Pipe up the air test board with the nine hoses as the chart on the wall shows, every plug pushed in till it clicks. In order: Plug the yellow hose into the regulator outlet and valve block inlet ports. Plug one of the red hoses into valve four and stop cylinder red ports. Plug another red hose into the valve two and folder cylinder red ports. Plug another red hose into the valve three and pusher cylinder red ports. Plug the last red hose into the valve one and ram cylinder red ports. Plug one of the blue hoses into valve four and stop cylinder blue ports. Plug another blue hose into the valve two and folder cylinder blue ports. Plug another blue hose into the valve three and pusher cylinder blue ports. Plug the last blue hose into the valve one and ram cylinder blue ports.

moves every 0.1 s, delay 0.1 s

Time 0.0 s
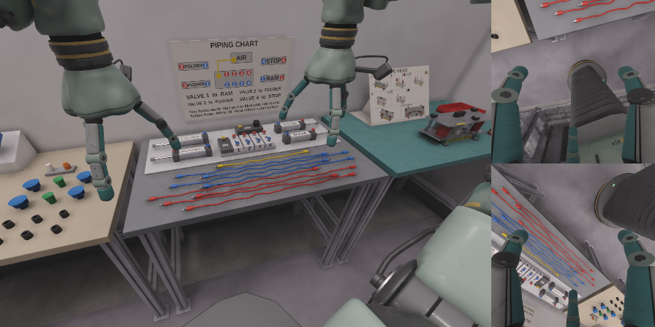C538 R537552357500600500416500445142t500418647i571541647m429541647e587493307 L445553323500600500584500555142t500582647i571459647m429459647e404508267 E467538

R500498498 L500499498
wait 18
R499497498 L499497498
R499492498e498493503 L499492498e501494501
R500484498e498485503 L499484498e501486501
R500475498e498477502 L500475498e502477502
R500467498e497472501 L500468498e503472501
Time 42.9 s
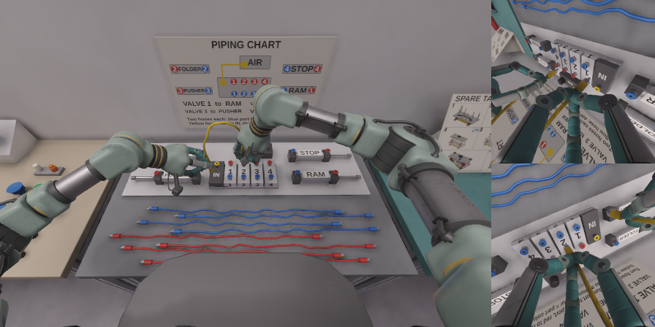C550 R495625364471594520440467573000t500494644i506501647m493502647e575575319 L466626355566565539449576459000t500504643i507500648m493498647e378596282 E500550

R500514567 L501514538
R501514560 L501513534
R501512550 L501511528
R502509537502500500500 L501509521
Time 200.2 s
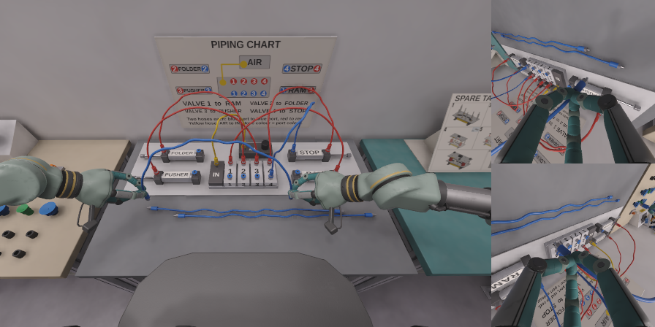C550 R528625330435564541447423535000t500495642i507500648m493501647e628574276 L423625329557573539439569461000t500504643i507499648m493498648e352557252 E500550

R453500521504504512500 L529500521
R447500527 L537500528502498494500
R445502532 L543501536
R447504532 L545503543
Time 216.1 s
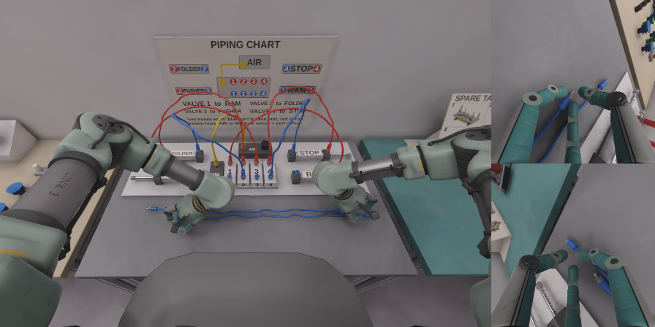C550 R590654330567575500425567499020t500482646i516509646m484509646e602566309 L439659324433574499426433499020t500518646i516491647m484491647e426569323 E500550

L519487504500487500500
L524487505500490499500
L528489505
L523492503
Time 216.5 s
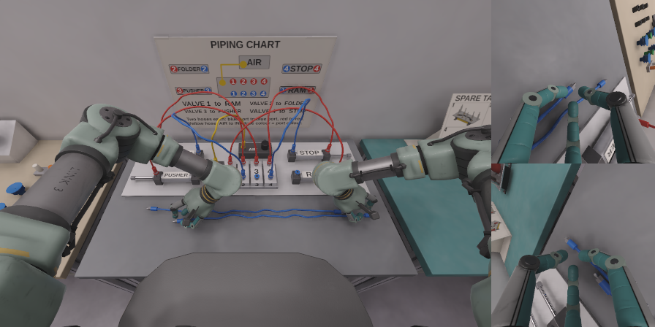C550 R590654330567575500425567499020t500482646i516509646m484509646e601566308 L446655326434574490426433489020t500518646i516491647m484491647e432566324 E500550

hold
hold
hold
hold
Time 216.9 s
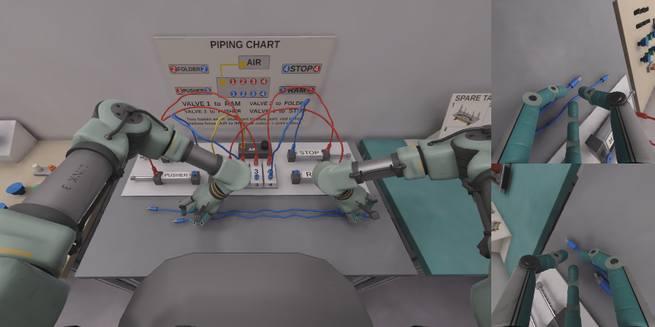C550 R590654330566575500425566499020t500482646i516509646m484509646e601566308 L451654326434575490426433489020t500518646i516491647m484491647e435566325 E500550

R506504499 L492505499
R513510498 L486512499500501501500
R516516498501499499500 L484518499
R513518498 L487519498500501501500
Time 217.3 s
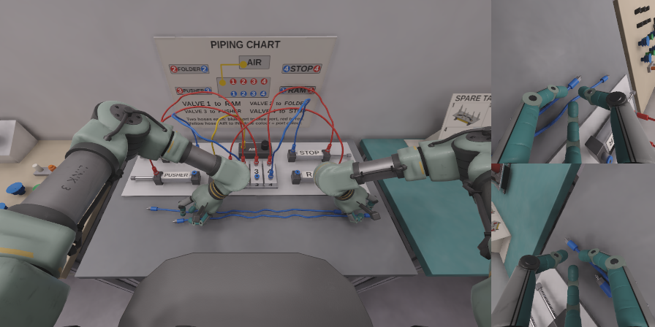C550 R593656329567575500425567500020t500482646i516509646m484509646e603568307 L448656326434574490426433489020t500518646i516491647m484491647e434568324 E500550

R507516498 L492516499
R502512498 L495513498e496516496
R499507499 L498508499
R498505499t500504500i498498500m503498500 L499505499t500496500i496502500m504502500
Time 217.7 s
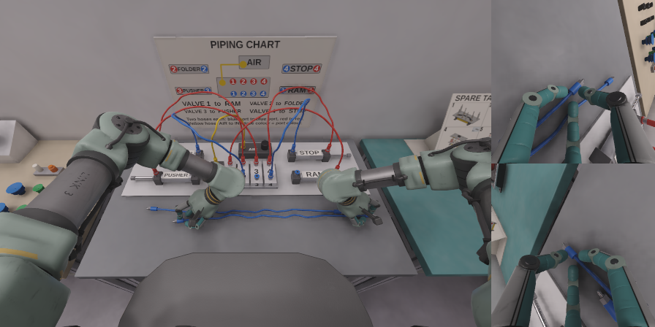C550 R596661329567574501426567499020t500482646i516509646m484509646e603571306 L446661326433574490427433490020t500518646i516491647m484491647e432572323 E500550

R499503499i497498500m504498500 L499503499t500495500i495503500
R499502499t500504500m504498500 L499503499t500495500m505502500
R499501499t500504500i497499501m504498500 L499503498t500495500i495502500m505502500
R499501499t500504500i497499501m504499500 Lt500495500i496502500m505501500
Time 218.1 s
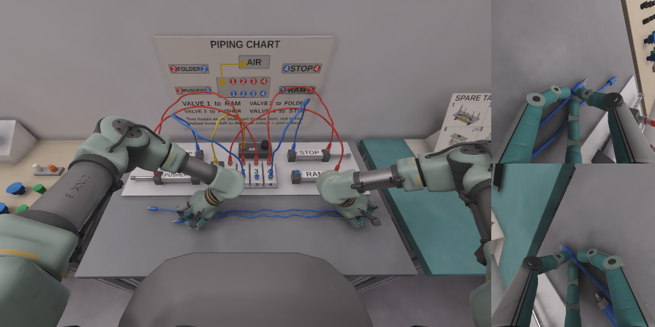C550 R595663329567574501426567499013t500486646i513507646m488506646e603572306 L446663327433574491427433490011t500513647i512494646m487494647e432574323 E500550

Rt500504500i497499501m504499501 Lt500501500i496501500m505501500
R500499499t500499500i496499501m504499501 Lt500501499i495502500m506501500
R500494499i496499500m504498500 L498496499i495502500m506501500
R500488499i495499500m505498500 L498489499i498499499m507501499
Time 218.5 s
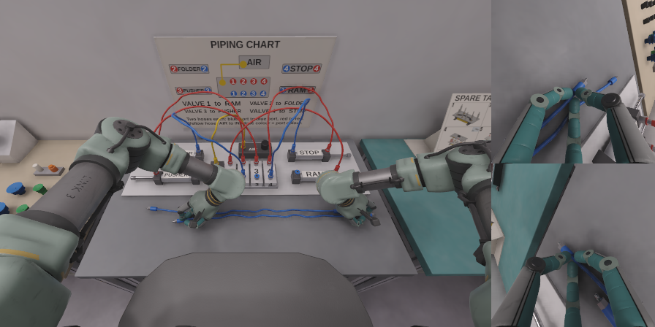C550 R595663330567574501426567499007t500487647i511504647m491504647e603572306 L446663327433574491427433490006t500514647i509497647m490497648e433574323 E500550

R499478499500500502500i493498499m506497499 L499479499501500498500t500495498i493502496m508502496
R497470498500500505500i493497499m507496499 L501470499501500495500t500492497i489505493m511505493
R495465498500500508500i492497498m504498498 L503466499501500492500t500492497i487506493m512506492
R494465498500500509500t500503499i492497496m508496496 L504465499501500490500t500498501i498499499m503499499
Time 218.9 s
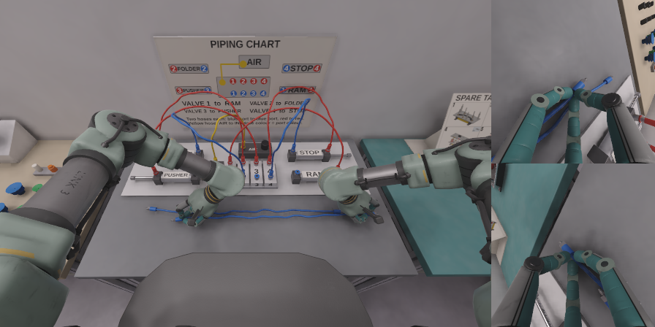C550 R595658329565576501424565499006t500486647i510504649m492504649e605568305 L446658326435575491425434489003t500510645i510497647m492498647e431569323 E500550

R494470499500500509500t500513494i480491487m520490487 L505470500501500491500t500498499i491503495m510503495
R495477499499500508500t500522487i470485475m532484475 L504477500501500492500i490503495m511504495
R496486499t500522486i467484471m534483471 L502486500501500495500t500497498i490504495m510504494
R498492499i466485472m534484471 Lm510504495
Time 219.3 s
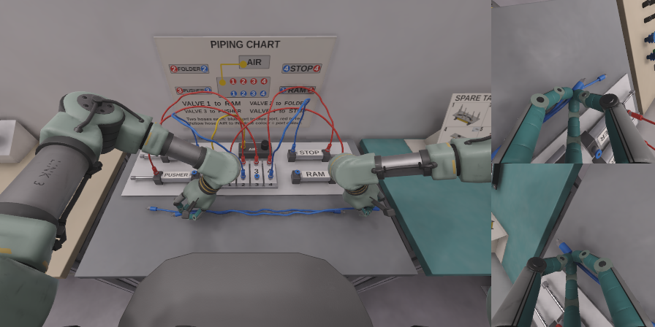C550 R593648329556583501417556499000t500494644i508500647m493500647e612560301 L448648327444582492418443489002t500509645i510497647m492498647e423559324 E500550

Rt500519488i466485471m534484470
Rt500519487i465484469m535484468
Rt500520486i464484468m536483467 Lt500497499
Ri464483467m537482466
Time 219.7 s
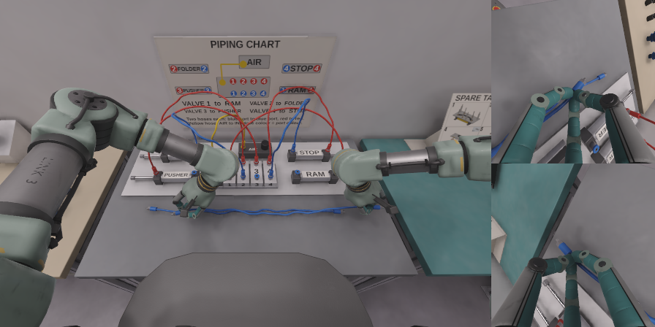C550 R593647329556583501417556499000t500495643i508500647m493500648e612559301 L449647327445583493418444488001t500508645i510497647m492498647e423559324 E500550

Rt500520485i463483465m537482464
hold
R499499499
Rt500520486
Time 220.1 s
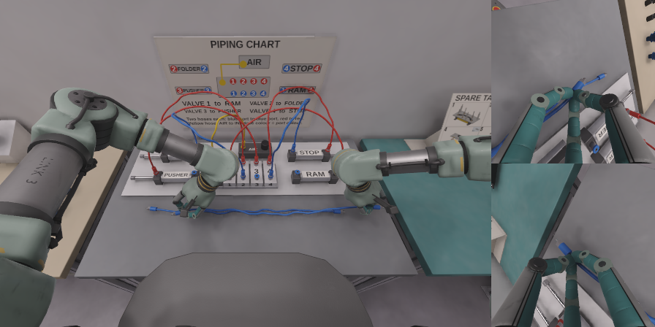C550 R593647329556583501417556499000t500495642i508500647m493500647e612559301 L449647327445583493418444488001t500508645i510497647m492498647e423559324 E500550

hold
hold
R499494499502501504500 L499495499501499497500
R499489498503502508500 L498490499503498493500
R499482498505504514500 L496483499505496488500
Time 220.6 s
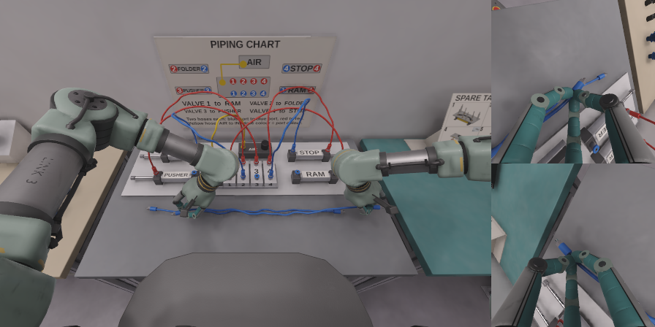C550 R593647329554584501416554499000t500496642i508500647m493501647e614559299 L449647327446584493417445488001t500508645i510497647m492498647e421558323 E500550

R498477498506506518500 L495478498506495484500
R495473498507507521500 L492475498507494481500e446489482
R491472499508507522500 L490473498508494480500e442492477
R485472498508506523500 L486473498508494481500
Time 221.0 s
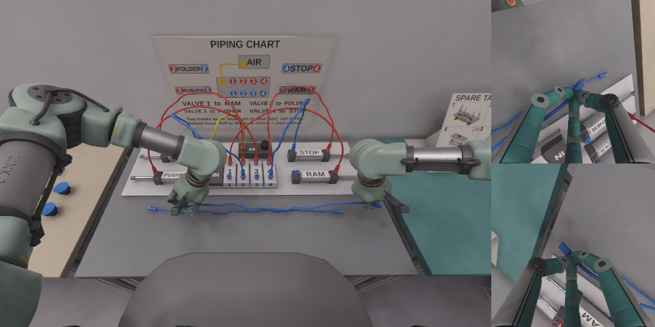C550 R592641329539592503408539507000t500496642i508500647m493501647e621556291 L448641327459591496411459481001t500508645i510497647m492498647e410555321 E500550

R480473499508506523500 L484474498508494481500
R476473499508506523500 L483475499508495481500
R473475498508507522500 L483476499508494480500
R470477498508507522500 L483478498507494480500
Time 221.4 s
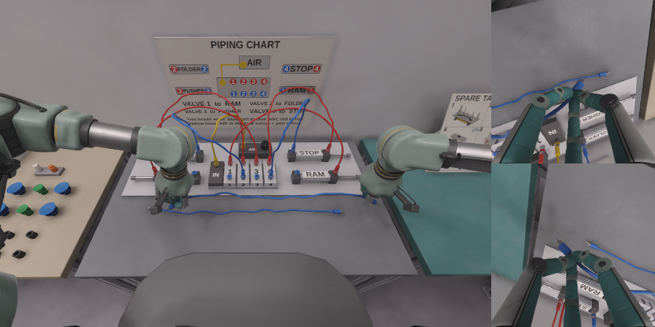C550 R585632329512599511402510517000t500496642i508500647m493501647e630553278 L444632327483599503405485471001t500508645i510497647m492498647e386552308 E500550

R468480498507507523500 L484481498507494480500
R466484498507506523500 L485485498508495481500
R465488498507506523500 L486489499508494481500
R464492498508506523500 L487493500508494481500
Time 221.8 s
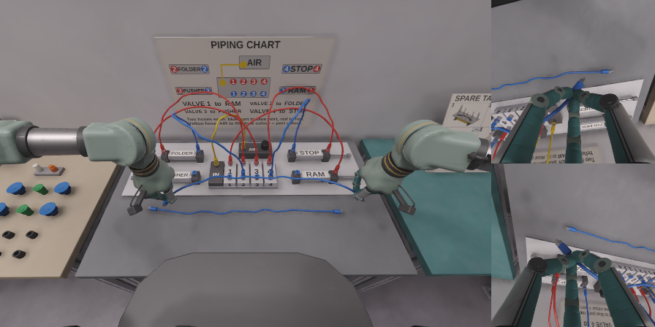C550 R573626330488597520405483525000t500496642i508500647m493501648e633554272 L439627327505599512407509465001t500508645i510497647m492498647e371555293 E500550

R463496498508507523500 L488496500508494481500
R462498498508507523500 L489497501508494481500
R461499498508506523500 L490498500508494480500
R461500498508506523500 L491499500508495480500
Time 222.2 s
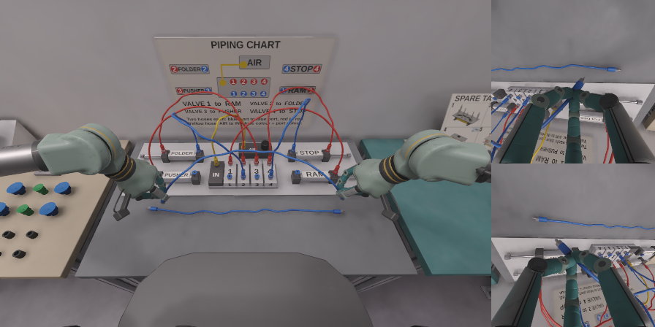C550 R562625330468590529413460529000t500496642i508500647m493501648e634556269 L436625328523595520413529461001t500508645i510497647m492498647e363558281 E500550

R460500498508506523500 L492500500508495480500
R460500498508507523500 L493500501508494481500
R458500499508507523500 L494500502508494481500
R457500500508506523500 L495499504508494481500
